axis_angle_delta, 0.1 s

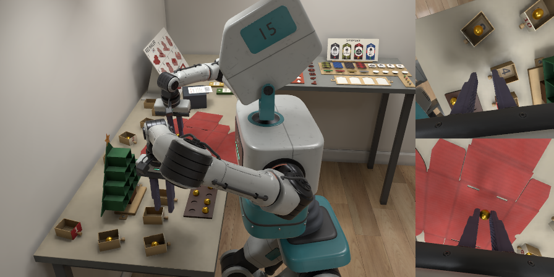R 348 -384 870, -6 -25 -97, 98 -20 -1, 21. L 373 64 879, 0 0 -100, 95 -30 0, 31. Base. Camera 255 989 1649, -2 -86 -50, -100 4 -3

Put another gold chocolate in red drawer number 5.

right position: 2.2 -5.3 0.7; rotation: -0.94 -0.33 0.01 0.5; gripper: 1.9
left position: -4.9 -1.9 -0.3; rotation: 0.01 0.06 -1.00 8.7
base: 0.0 0.0 0.0
